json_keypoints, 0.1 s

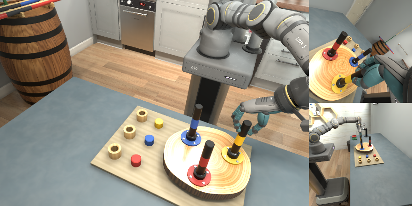R 540 195 174, 0 0 -100, -9 -100 0, 14, tips 14 25 104, 20 52 105, 6 52 105. Base. Camera 1002 128 577, -71 -30 -64, -43 90 6
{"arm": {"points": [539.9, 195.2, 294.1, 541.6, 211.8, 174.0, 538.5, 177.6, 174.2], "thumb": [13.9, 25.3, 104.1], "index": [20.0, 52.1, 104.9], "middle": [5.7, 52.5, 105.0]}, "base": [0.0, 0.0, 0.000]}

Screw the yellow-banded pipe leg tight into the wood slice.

{"arm": {"points": [539.1, 195.0, 294.8, 539.9, 204.7, 174.8, 538.1, 184.4, 174.8], "thumb": [12.9, 34.3, 102.1], "index": [19.0, 48.1, 103.9], "middle": [4.7, 46.5, 103.0]}}
